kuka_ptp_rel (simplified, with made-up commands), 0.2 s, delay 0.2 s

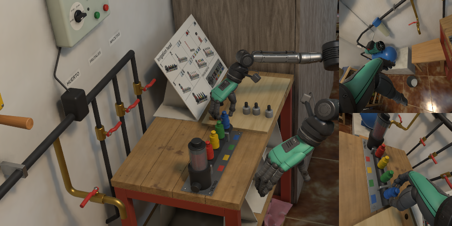R joints 22 45 -11 91 58 -66 -19, 535 -341 854, -1 -2 -100, 90 44 -2, 31, tips 15 23 124, 24 70 125, 6 70 125, -10 41 64, -21 39 57. L joints 54 86 -36 132 67 -81 55, 427 305 1075, 0 0 -100, -99 -17 0, 96, tips 15 12 123, 21 -106 124, 4 -106 125, -13 -107 122, -28 -104 102. Torso joints 285. Base. Camera 594 1346 1970, 7 -84 -54, -99 -1 -11

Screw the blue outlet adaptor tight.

R: PTP_REL {A1 10.85, A2 -3.39, A3 -5.37, A4 -14.10, A5 5.08, A6 -12.11, A7 -24.60}
R: GRIP(32.4)
L: PTP_REL {A1 0.00, A2 0.07, A3 0.01, A4 0.05, A5 0.03, A6 0.03, A7 0.03}
